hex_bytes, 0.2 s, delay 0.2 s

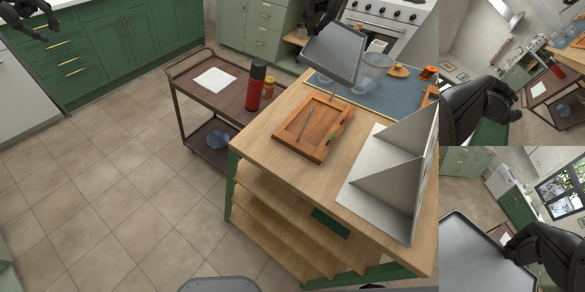R 210 193 476, 7 98 21, -81 -6 59, 0, tips 13 34 104, 20 42 105, 5 44 105, -9 36 47, -18 35 43. L -348 179 431, 10 93 36, -47 36 -81, 16, tips 13 -25 105, 20 -53 105, 5 -54 106, -8 -34 55, -18 -33 50. Base. Head -2 52. Camera 561, 0 79 61, 100 0 0

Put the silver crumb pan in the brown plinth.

800800800800800800FFF8008008008008008008008008008008008008008008008047FD7FF800800800CB08008008008008008008008008008008008008008008009C99E6753800800
